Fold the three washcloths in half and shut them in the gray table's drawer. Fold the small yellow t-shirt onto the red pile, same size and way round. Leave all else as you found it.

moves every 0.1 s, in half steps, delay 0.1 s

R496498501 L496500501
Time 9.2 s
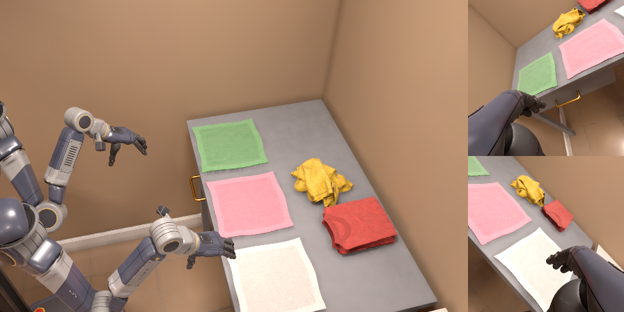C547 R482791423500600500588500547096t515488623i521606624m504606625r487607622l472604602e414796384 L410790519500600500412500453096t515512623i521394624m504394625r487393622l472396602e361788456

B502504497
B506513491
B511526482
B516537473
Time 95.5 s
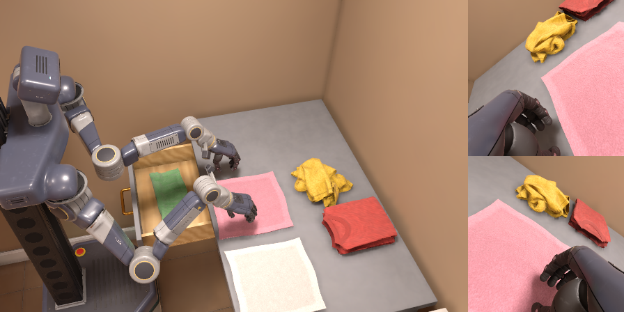C547 R508829487497599510597501523032t515523624i521570625m504570625r487571622l472572609e432819435 L496829539501600495403500476031t515476624i521430625m504430625r487429622l473427609e400779503

R550510480 L554510477e533508528
R545510481 L547510481
R530514488 L532514487
R517518493 L517518493
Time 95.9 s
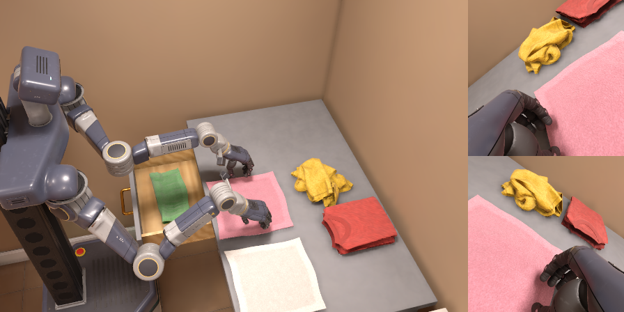C547 R518832483497599510597500523032t515523624i521570625m504570625r487571622l472572609e435816435 L507832534501600495403500476031t515476624i521430625m504430625r487429622l473427609e406781508

R505520496 L505522496
R498522501e493506496 L500522500
R496524501 L497522503
R498520501 L496520501
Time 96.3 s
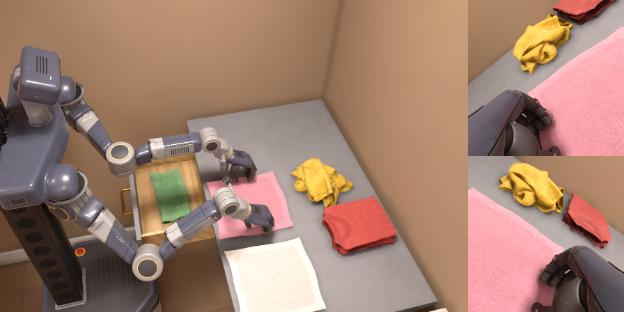C547 R519837482497599510597500523032t515523624i521570625m504570625r487571622l472572609e433818435 L508837534501600495403500476031t515476624i521430625m504430625r487429622l473427609e407784509

R498510501 L498512501
hold
R498502501m500501501 Lt501500500
hold
Rt500502500i500498501m500499501r500498500l500498500 Lt501498500i500502500m500501500r500502500l500502500
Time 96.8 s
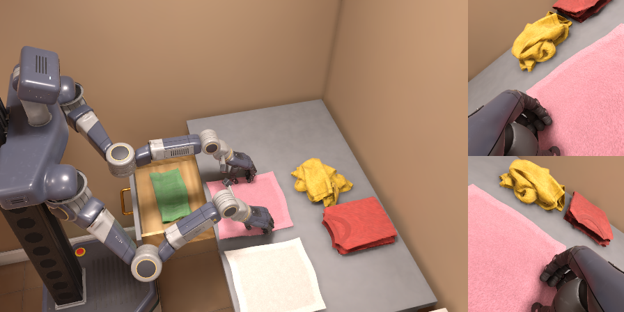C547 R519838482498599510597500523031t515523624i521570625m504570625r487570622l472572609e433818435 L508838534501600495403500476031t515476624i521430625m504430625r487429622l473427609e407784510

Rt501510498i500497500m500499500r500495500l500495500 Lt501491498i500504499m500502499r500505500l500506500
Rt502519495i500492498m500496499r500495500 Lt502481495i500509498m500505499r500505500
Rt502522494i500490497m500494498r500495500l500495500 Lt503475492i499512497m500506498r500504500
Rt501517495i500491498 L496502501t502478493i499511497m500506499r500503500l500502500
Rt501511496i500493498m500495499r500497500l500497500 Lt501486495i500509498m500506499r500503500l500503500
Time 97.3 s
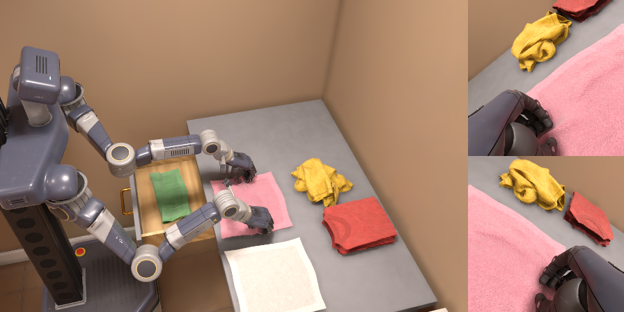C547 R519838482498599510597500523006t517542620i521561623m504565624r487565622l472567609e433819435 L508838534501600495403500476004t517457619i521439623m504436623r487435622l473433609e407785510

Rt500505499i500495499r500497500l500497500 Lt501493498i500507499r500503500l500504500
Rm500496500r500497500 Lr500504500l500504500
Ri500494499r500497500l501497500 Lt500494498m500504500r500504500l500504500
Rt500508497i500492498m500495500r500497500 Lt500491497i500509498m501505500r500504500l500503500
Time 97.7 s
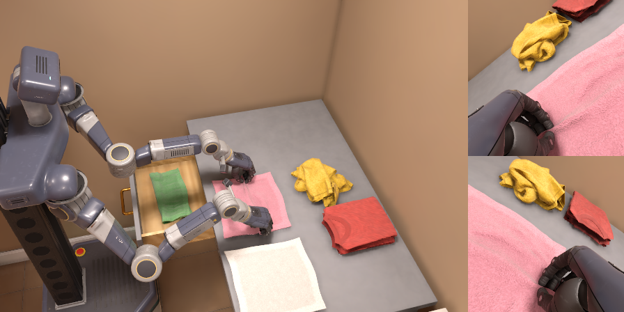C547 R519838482498599510597500523003t517544620i521561624m504563624r487561622l472563609e433819435 L508838534501600495403500476002t517456620i521440624m504438623r487439622l473437609e407785509

Rt501513495i499489497m500494499l500498500 Lt501490496i500510497
Rt501515493i499488496m500494498r500498500l500498500 Lt501486494i500512496m501506498r500502500l500502500
Rt501517492i499487496m500493498r500498500l500498500 Lt501483492i499514495m500507497r500502500l500502500
Rt502518491i500486495r500498500l500498500 Ll500502500
Rl500498500 Lt501482492m500507498
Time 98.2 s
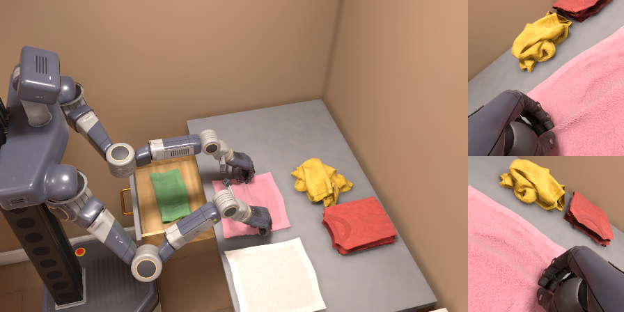C547 R519838482498599510597500523001t517544621i521560625m504560624r487557622l472559609e433818435 L508838534502600495403500476001t517456621i520440625m504440624r487443622l473441609e407784509

Rt502519491i500485495m501493498r500498500l500498500 Li499515495r500501500l500501500
Lm500508497l500501500
Rm500492497r500498500l500499500 Lt502481491i500516494r500502500l500502500
Rt501521490i498484494m500492497r500498500l500499500 Li500517494m500509497
Rl500499500
Rl500499500
Rl500499500 Lt502480490r500501500l500501500
hold
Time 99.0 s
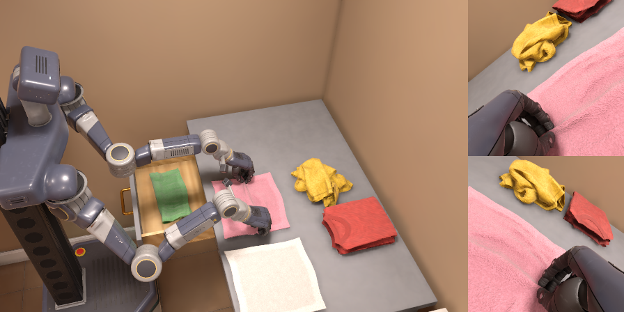C547 R519838482498599510597500523001t517544621i520560625m504559625r487555622l472556609e433818435 L508838534502600495403500476000t517456621i521440625m503441625r487446622l473444609e407784509

R498494501i500483494r500499500 L497494503r500501500
R498486501m500492497 L497486503i499517493
R498480501l500499500 L498480501m501509496
R497474503t502522489 L496476501t502479490r500501500
R497464503i499483493m501491496r500499500 L494466502
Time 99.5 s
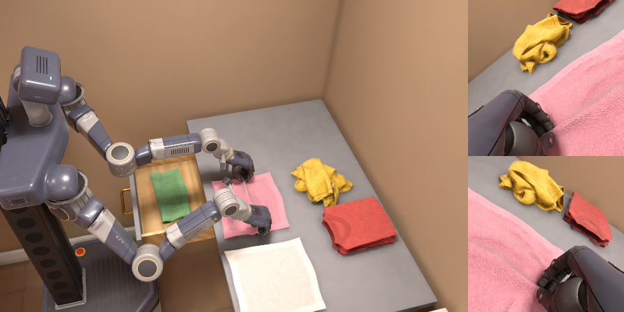C547 R519834482497599510597500523000t517544622i521560626m503558625r487554622l472556609e434817435 L508835534501600495403500476000t517456621i520440625m504442625r487446622l473444609e407783509

R497454503 L495454504i500518493l500501500e504472499
R497450503 L495450504
R495452504m501492497 L494450502
R495450504 L494452502
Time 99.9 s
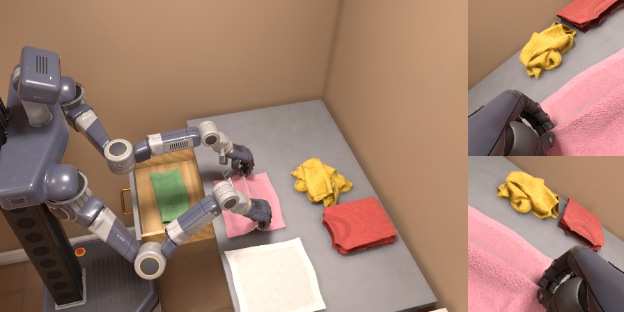C547 R519826482498599510597500523000t516544622i519560625m504558625r487553622l472555609e437813435 L507826534501600495403500476000t517456621i521440626m504441625r487447622l473445609e406777508

R495450504 L495452504
R495452504 L493452504
R497452503t502523489l500499500 L495450504e504472501
R497450503i501482493e508482500 L495452504e503470503
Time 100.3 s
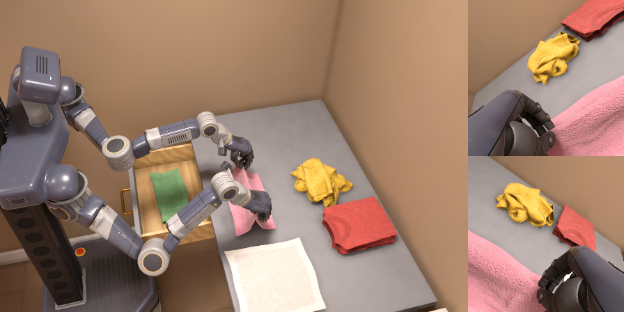C547 R518816483498599510597500523000t516544622i519560625m504558625r487553622l472555609e441807435 L506816534501600495403500476000t517456621i521440626m504441625r487447622l473445609e406772508

R495450504m500491496e516468498 L494452502
R495450504 L492452502
R497454503 L495454504
R497472503r500499500 L495472504
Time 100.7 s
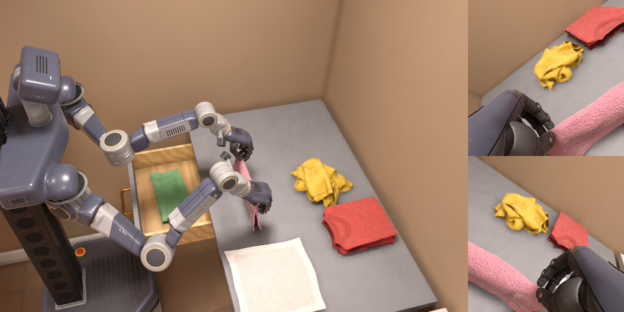C547 R518805483498599510597500523000t518544622i522560626m504558625r487553622l472554609e444800435 L506805534501600495403500476000t517456621i521440626m504441625r487447622l473445609e407767508

hold
hold
hold
hold
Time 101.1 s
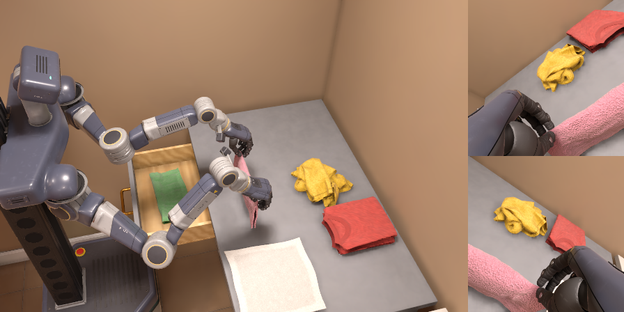C547 R518803483497599510597500523000t518544622i522560626m504558625r487552622l472554609e444800435 L505803535501600495403500476000t517456621i521440626m504441625r487447622l473445609e407766508

hold
hold
hold
hold
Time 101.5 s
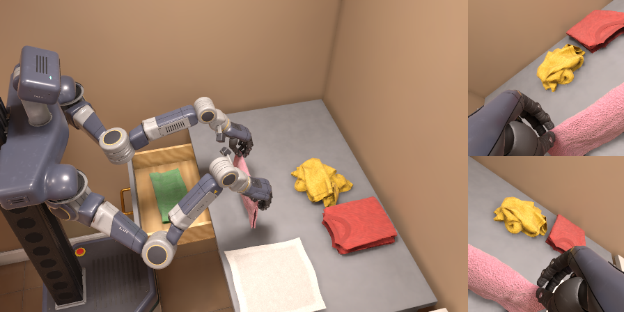C547 R518803483498599510597500523000t518544622i522560626m504558625r487552622l472554609e444800435 L505803535501600495403500476000t517456621i521440626m504441625r487447622l473445609e407766508

hold
hold
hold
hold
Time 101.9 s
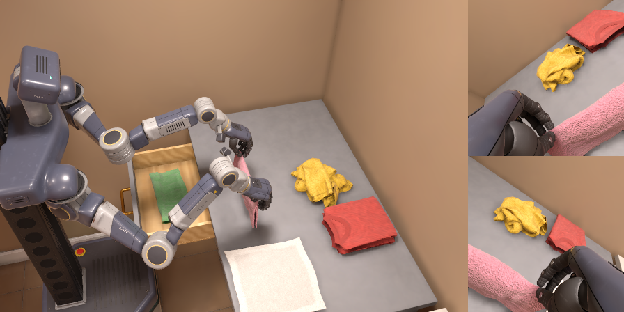C547 R518803483498599510597500523000t518544622i522560626m504558625r487552622l472554609e444800435 L505803535501600495403500476000t517456621i521440626m504441625r487447622l473445609e407766508

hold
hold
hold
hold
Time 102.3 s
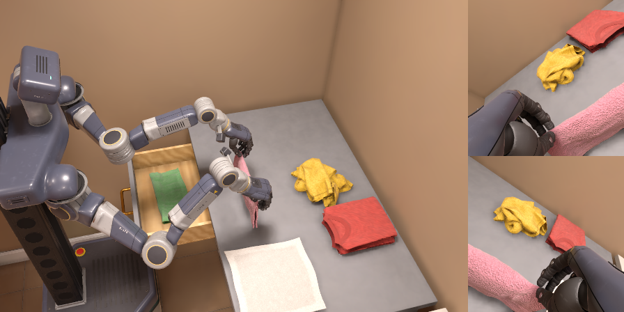C547 R518803483498599510597500523000t518544622i522560626m504558625r487552622l472554609e444800435 L505803535501600495403500476000t517456621i521440626m504441625r487447622l473445609e407766508

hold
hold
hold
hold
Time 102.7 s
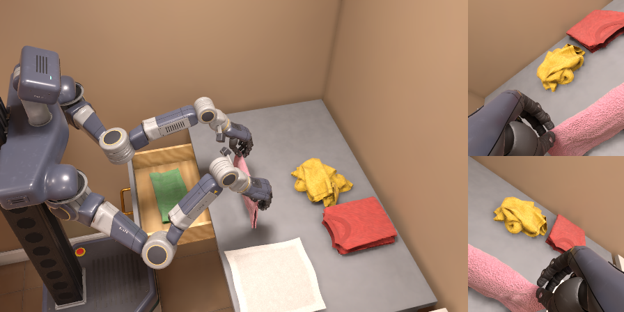C547 R518803483498599510597500523000t518544622i522560626m504558625r487552622l472554609e444800435 L505803535501600495403500476000t517456621i521440626m504441625r487447622l473445609e407766508

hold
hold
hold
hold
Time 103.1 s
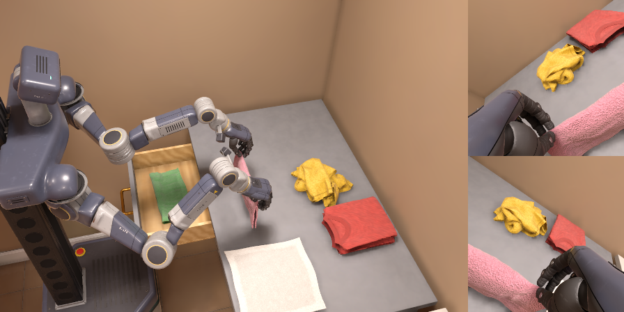C547 R518803483498599510597500523000t518544622i522560626m504558625r487552622l472554609e444800435 L505803535501600495403500476000t517456621i521440626m504441625r487447622l473445609e407766508

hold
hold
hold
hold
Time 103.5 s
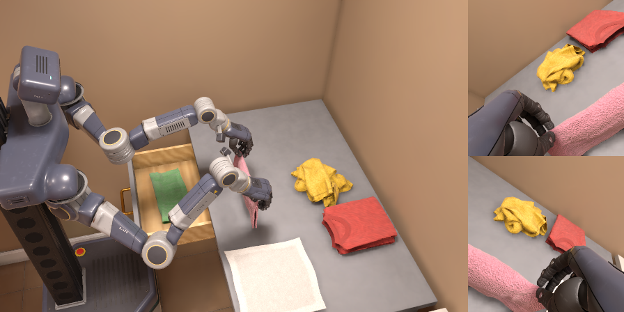C547 R518803483498599510597500523000t518544622i522560626m504558625r487552622l472554609e444800435 L505803535501600495403500476000t517456621i521440626m504441625r487447622l473445609e407766508

R469498517501500496500 L472498518501500496500
R443498533502500491500 L445498534502500491500
R432498540502500491500 L430498538502500491500
R432496540502500491500 L432498538502500491500e460498470
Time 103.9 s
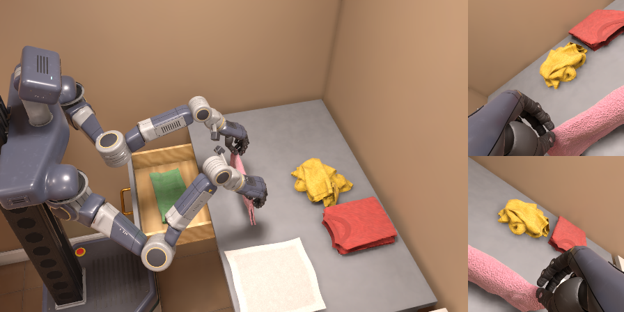C547 R510803488502599511597496523000t518544622i522560626m504558626r487552622l472554609e442805435 L498803539505600496403504476000t517456621i521440626m504441625r487447622l473445609e400767502

R434498539502502491500 L434500539502500491500e469504478
R436500539502502493500 L437500541502500493500e471524479
R437502541502500493500 L436500539504498493500e474530482
R436498539502500491500 L436498539502498491500e475516484
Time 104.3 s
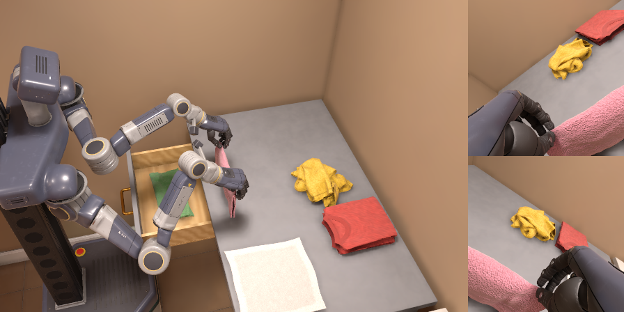C547 R497803496508599513597489522000t518544622i522560626m504558626r487552622l472554609e439811436 L485803548512599498403511476000t517455621i521439626m504441625r487447622l473445609e392770497

R434498539502500491500 L434498539502500491500e478506488
R434500539502500493500 L434500539502500493500e480504489
R438502538502500493500 L438504538502500493500e483504490
R440508539502502491500 L440508538502500491500
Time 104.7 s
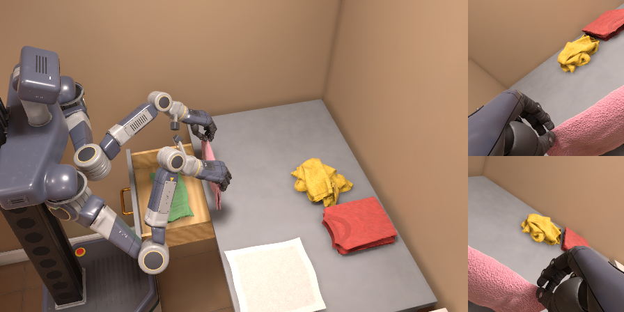C547 R483803504515598514596482521000t518544622i522560626m504558626r487552622l472554609e438815440 L471803556519598499405518476000t517455621i521439626m504441625r487447622l473445609e387772494

R444516538502502491500 L444516538502500491500
R449522539502500491500e490516515 L449522539502500491500
R451528539502500491500 L453528538502498491500
R454532538502500491500 L454534538502498493500
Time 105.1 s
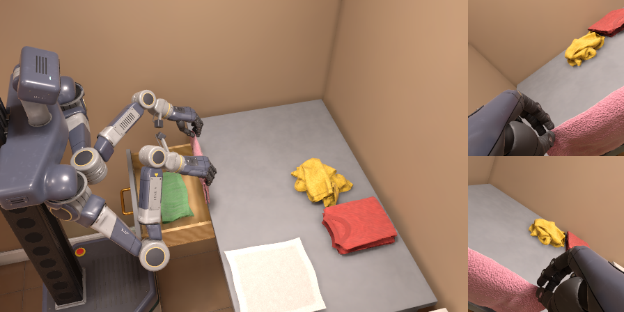C547 R472807513522596516595475520000t518544622i522560626m504559626r487552622l472554609e436819443 L460807564526597501406525476000t517455621i521439626m504441625r487447622l473445609e386776494

R460536534502500493500 L458540535502500493500
R465542531502500493500 L465544531502500493500e506540507
R473550522 L473550522501500496500e505538509
R483558513 L483558513e498542507
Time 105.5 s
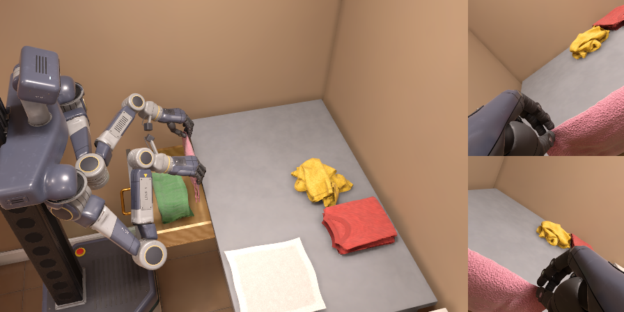C547 R464816520527595517593470519000t518545622i522560626m504559626r487552622l472554609e430826445 L452816571531595502408530476000t517455621i521439626m504441625r487447622l473445609e387785495

R491566505 L491564507e488548503
R496568501e447534473 L496568501e482546503
R496564499e449528475 L494566500e478540504
R491558498e450524479 L491558498e478534502
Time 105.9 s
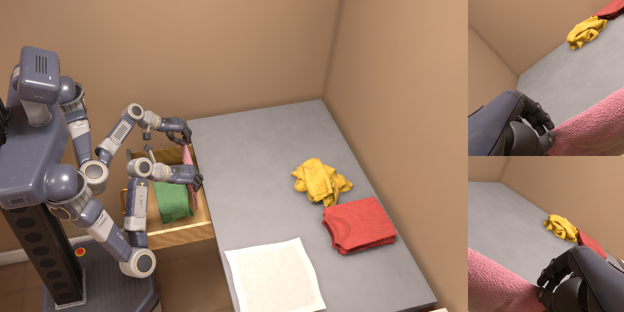C547 R462830521527595517593470519000t518544622i522560626m504559626r487552622l472554609e419833440 L450831572531595502408530476000t517455621i521439626m504441625r487447622l473445609e383795496

R485548498499500502500e460518484 L485546498499500502500e482522501
R480536495498500507500e473512491 L478536496500500506500e487512499
R476526494498500509500 L476528494498500509500
R471522494498498509500 L472522495498500509500
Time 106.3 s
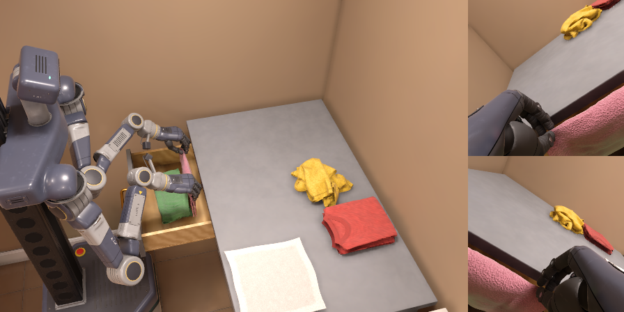C547 R459840520524596516594473519000t518544622i522560626m504559626r487552622l472554609e411836438 L447840571528596502407527476000t517455621i521439626m504441625r487447622l473445609e380798496

R471522494498498509500 L471520494498500509500
R469522494496500509500 L469522494498500509500
R469522494496500509500 L469524494496500509500
R469524494498498509500 L471526494496502509500
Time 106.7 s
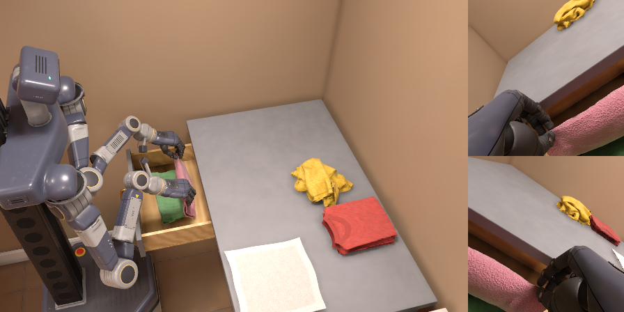C547 R453845518517597515596480521000t518544622i522560626m504559626r487552622l472554609e406838437 L440845570521598500405521476000t517455621i521439626m504441625r487447622l473445609e377799495

R471526494498498509500 L471524494498502509500
R471526494496500509500e490498488 L469524494498500509500
R469524494496500509500e494498487 L469526494498500509500
R471526494498500509500 L471526494498500509500
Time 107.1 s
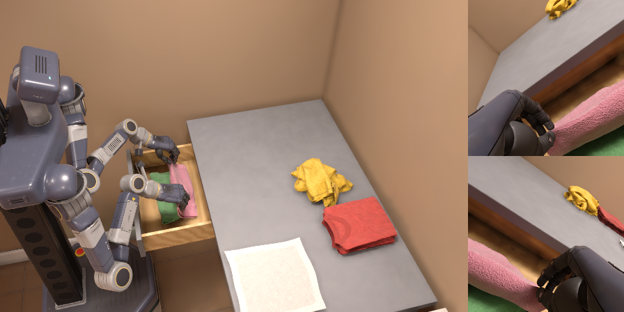C547 R446851517511599513597487522000t518544622i522560626m504559626r487552622l472554609e403838434 L434851568515599498404514476000t517455621i521439626m504441625r487447622l473445609e374799495

R471526494498498509500 L471526494498500509500
R471526494496498509500 L469524494496500509500m501510496
R471524494496500509500 L470524496496500509500e499498498
R471524494498500509500 L472524495498502509500e499496498
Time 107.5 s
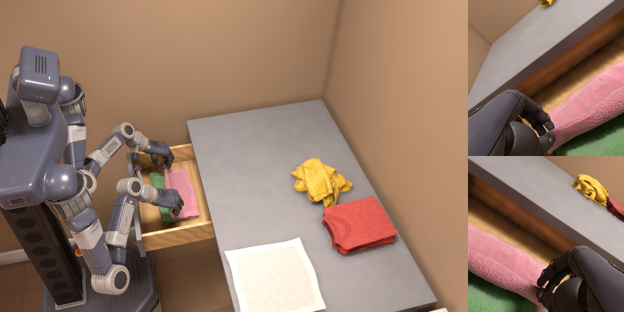C547 R440857515504599512597494523000t518544622i522560626m504558626r487552622l472554609e402838431 L427857567508600496403507476000t517456621i521440626m504442625r487447622l473445609e372800494

R474522495498498507500 L476524494498502509500i499519493r500501500e495500497
R476520494498498507500 L476522494498500509500t502478489e495498497
R476520496498500509500 L476520494498500509500e505488496
R476518496498500509500 L478518496498500507500l500501500e508490498
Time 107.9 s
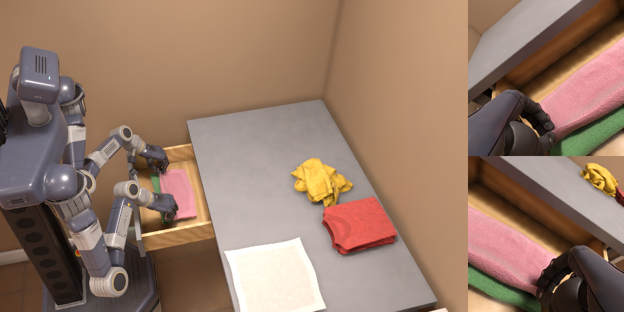C547 R434863514497599510597500523000t518544622i522560626m504558626r487552622l472554609e401836428 L421863565500600495403499477000t517456622i521440626m504442626r487448622l473445609e371798494

R478518496498498507500 L478518496498500507500e502496499
R480516495498498507500 L478516496498500507500e498500499
R487510497 L487510497
hold
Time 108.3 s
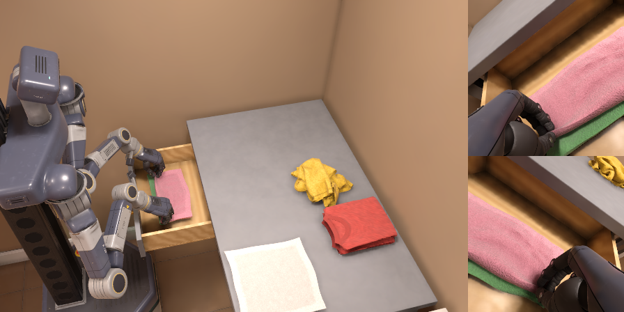C547 R430866513492599509597505524000t518544622i522560626m504558626r487552622l472554609e401836426 L418866564496600494403495477000t517456622i521440626m504442626r487448622l473446609e371798493

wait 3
Rt501521490i498483493r500501500 Lt501480490i499517493m500509496
Rt499510496i498489496m500495498r500503500l500503500 Lt500491496i499511496m500505497r500497500l499497500
Rt498493501i499499499m500502499r500507500l499508500 Lt498507502i500501499m500498500r500493500l500494500
Rt498487502i500502499m500504499r500510500l501507500 Lt498512503i500497500m500496500r500490500l498490500
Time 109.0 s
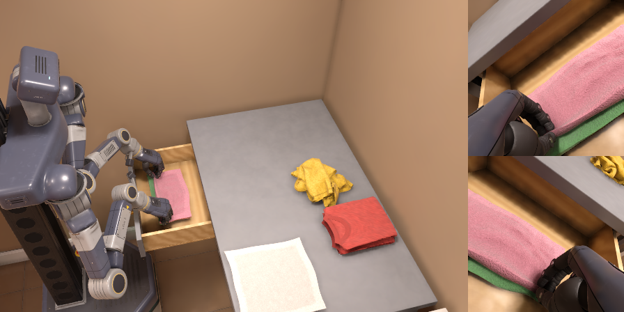C547 R430866513492599509597505524001t517543622i521560626m504559626r487555622l472557609e401836426 L417866564496600494403495477001t517457622i521440626m504441625r487445622l473444609e371798493

Rt498486502m500504499l501507500 Lt498514503m500496500l500493500
Rt498489502i500504501l501504500 Lt498511502i500497500l500495500
Rt499497501i500502501m500501501l500503500 Lt500504500
Lt500499500
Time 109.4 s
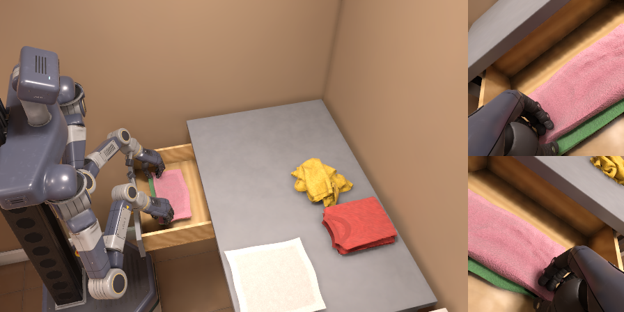C547 R430866513492599509597505524018t515529625i521563626m504562625r487563622l473564609e401836426 L417866564496600494403495477018t515471625i521438625m504438625r487438622l473436609e371798493

Rt500498500i500503500m500504501r500504500l500505500 Lt500502500i500496500m500496500r500496500l500495500
Rm500504500
Lt500503500r500496500
Rl500501500
hold
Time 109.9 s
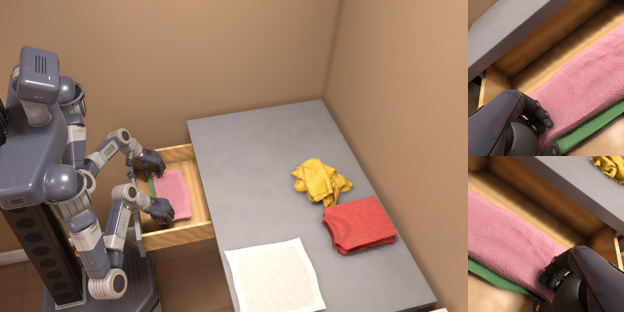C547 R430866513492599509597505524024t514527625i521566626m504566625r487567622l473569609e401836426 L417866564496600494403495477024t515473625i521434625m504434625r487433622l473431609e371798493

hold
Rt501496500i500505500m500504500r500504500l500504500 Lt500504500i500496500m500496500r500496500l500496500
hold
Lm500496500
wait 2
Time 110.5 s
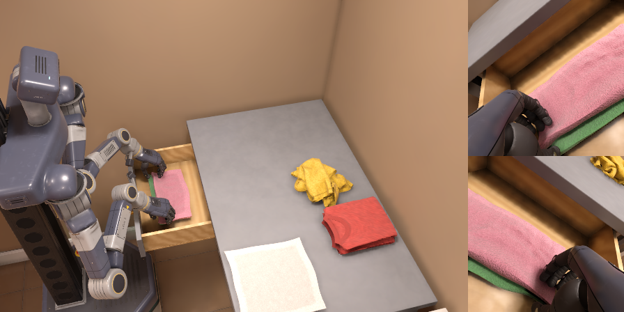C547 R430866513492599509597505524032t515524625i521571626m504570625r487570622l472573609e401836426 L417866564496600494403495477032t515477625i521430625m504430625r487429622l473427609e371798493

hold
R498490501 L499490502
R501472502 L502472501
R505458503 L504458501
R505456503 L505456503
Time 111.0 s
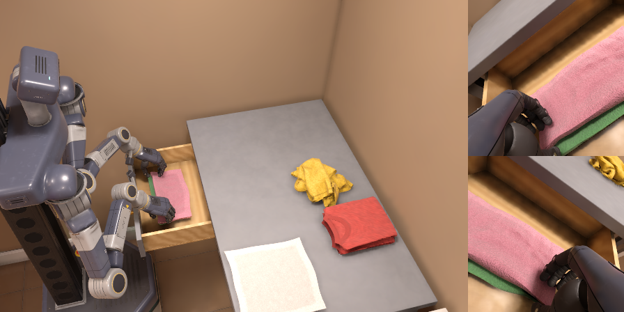C547 R430862513492599509597505524032t515523625i521571626m504570625r487570622l472573609e401837429 L418862564496600494403495477032t515477625i521430625m504430625r487429622l473427609e372796493

R512454499 L513454501
R526446495499500498500 L528446494499500498500e519462495
R537442492501500496500 L537440492501500498500e517454493
R539440491 L539440491501500498500e515454496
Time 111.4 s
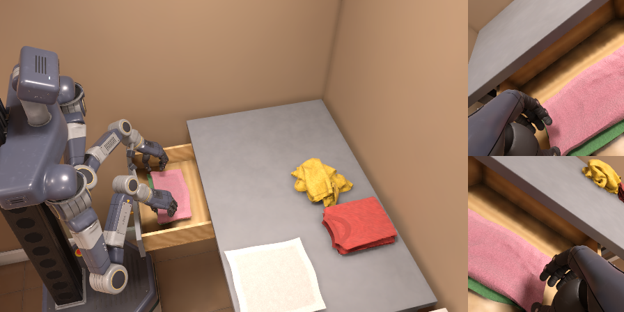C547 R435851512493599509597505524032t515523625i521571626m504570625r487570622l472573609e401840436 L423851564497600494403496477032t515477625i521430625m504430625r487429622l473427609e376788492

R541440491 L539442491e515452496
R541440491499502496500 L539442491501500496500
R541440491501502496500 L539440491
R539440491501500496500 L539440491
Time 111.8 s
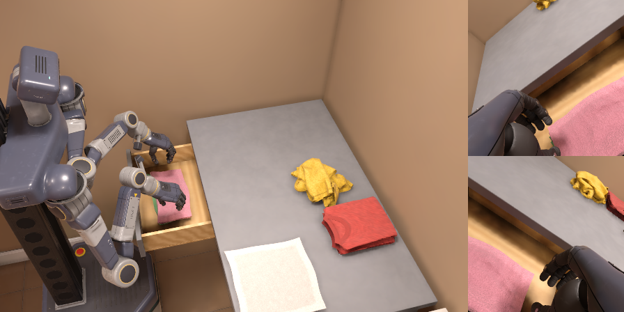C547 R444838510495599509597503523032t515523625i521571626m504570625r487570622l472573609e414836440 L432838562499600495403498476032t515477625i521430625m504430625r487429622l473427609e378779491

R539440491 L539442491499500496500
R539440491501500498500 L539442491501500496500
R529452494e530480502 L529454492e504468501
R512476499e519486503 L512478497
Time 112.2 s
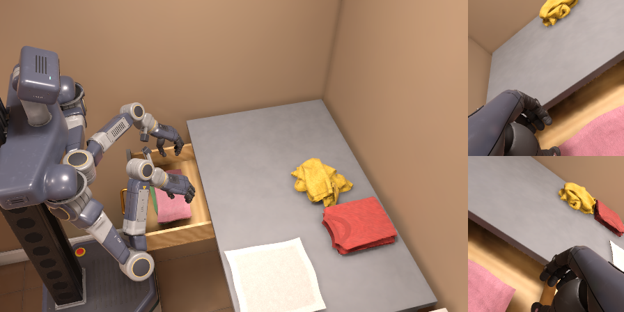C547 R453825508497599510597500524032t515523625i521571626m504570625r487571622l472573609e424829442 L441826560501600495403500477032t515477625i521430625m504430625r487429622l473427609e379771491

Re512494499 L500494500
hold
L498500501
hold
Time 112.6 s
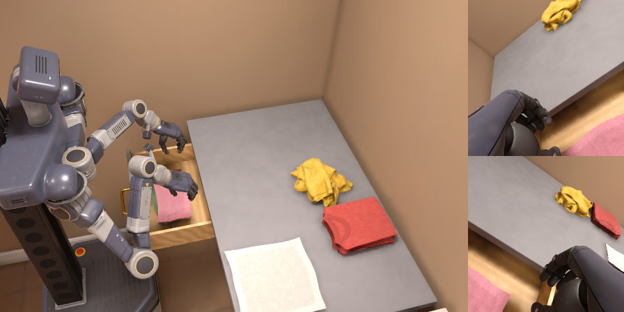C547 R454824508497599510597500524032t515523625i521571626m504570625r487571622l472573609e426828442 L442824559501600495403500476032t515477625i521430625m504430625r487429622l473427609e379771491

R498500501
L498502501
hold
hold
hold
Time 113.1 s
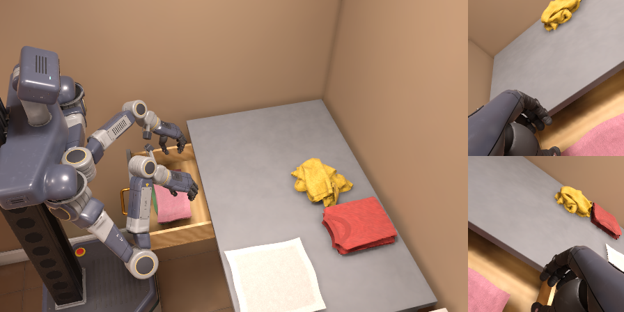C547 R454824508497599510597500524032t515523625i521571626m504570625r487571622l472573609e426828441 L442824559501600495403500477032t515477625i521430625m504430625r487429622l473427609e379771491

B500497500
B500490500
B500480500
B500469500
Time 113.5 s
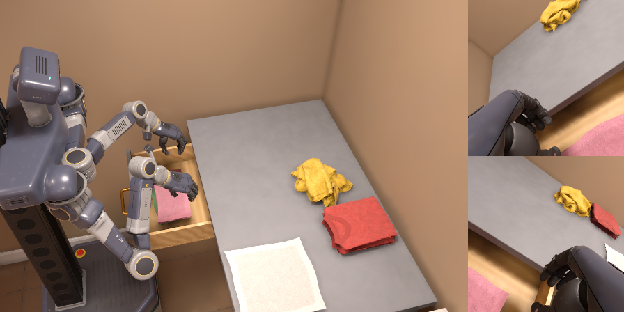C547 R455824505497599510597500524032t515523625i521571626m504570625r487571622l472573609e427828437 L443825556501600495403500477032t515477625i521430625m504430625r487429622l473427609e380771487

B500459500
B501450500
B501444500
B501441500
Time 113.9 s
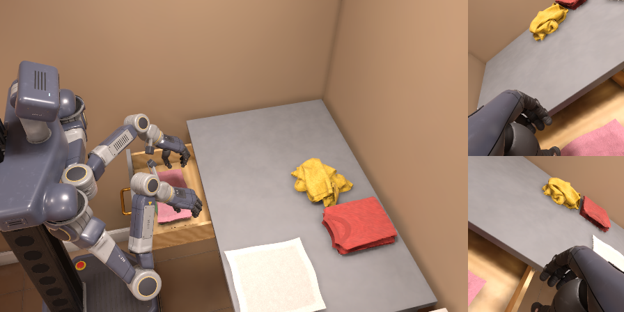C547 R460824484497599510597500524032t515523625i521571626m504570625r487571622l472573609e432828417 L448824535501600495403500477032t515477625i521430625m504430625r487429622l473427609e386771467

B500439500
R496498501499500498500 B500438500
B500439500
B501443500
